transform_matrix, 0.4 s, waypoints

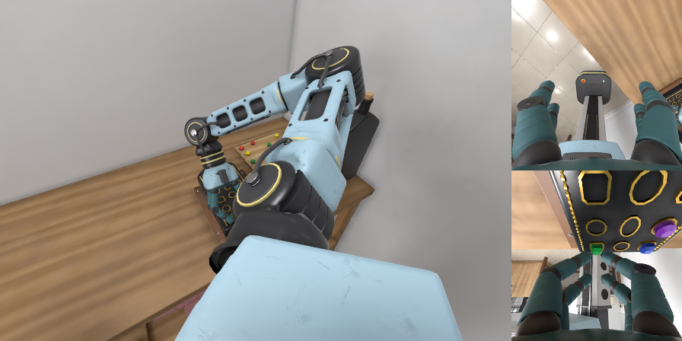R 197 -382 91, -41 46 -79, -74 -67 0, 14, tips 18 -15 131, 19 15 131, -19 15 131, -19 -15 131. L 445 -37 347, 0 0 -100, 0 -100 0, 112, tips 19 66 131, 19 -66 131, -19 -66 131, -19 66 131. Base. Head -77 44. Camera 70 -82 564, 15 -70 -70, -98 -22 0
right matrix: 0.531 -0.741 -0.411 0.197 -0.584 -0.671 0.456 -0.382 -0.614 -0.002 -0.790 0.091; gripper: 0.014; thumb: 0.018 -0.015 0.131; index: 0.019 0.015 0.131; middle: -0.019 0.015 0.131; ring: -0.019 -0.015 0.131
left matrix: 1.000 0.000 -0.002 0.445 0.000 -1.000 0.002 -0.037 -0.002 -0.002 -1.000 0.347; gripper: 0.112; thumb: 0.019 0.066 0.131; index: 0.019 -0.066 0.131; middle: -0.019 -0.066 0.131; ring: -0.019 0.066 0.131
base: 0.000 0.000 0.000
head: -1.351 0.775

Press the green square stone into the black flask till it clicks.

right matrix: 0.531 -0.742 -0.410 0.196 -0.586 -0.671 0.454 -0.382 -0.612 -0.001 -0.791 0.096; gripper: 0.002; thumb: 0.018 -0.009 0.131; index: 0.019 0.009 0.131; middle: -0.019 0.008 0.131; ring: -0.019 -0.009 0.131
left matrix: 1.000 0.000 -0.002 0.445 0.000 -1.000 0.002 -0.038 -0.002 -0.002 -1.000 0.347
base: 0.000 0.000 0.001
head: -1.349 0.776
